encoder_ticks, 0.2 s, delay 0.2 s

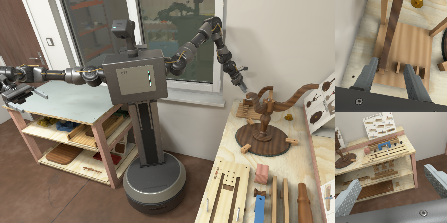R joints 49 100 -27 107 -36 50 -91, 445 -442 484, 50 80 -34, 84 -54 -3, 110. L joints 46 137 -127 114 15 -10 -60, -12 759 156, 30 52 -80, 87 -50 0, 46. Torso joints 709. Base. Camera 1354 78 907, -85 6 -53, 12 99 -9
2611,3184,1744,3270,1641,2616,1009,110,2568,3610,604,3342,2215,1930,1362,46,709,0,0,2048

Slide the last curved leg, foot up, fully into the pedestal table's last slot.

2611,3184,1742,3269,1643,2617,1009,110,2618,3603,541,3321,2241,1929,1324,46,709,0,0,2048
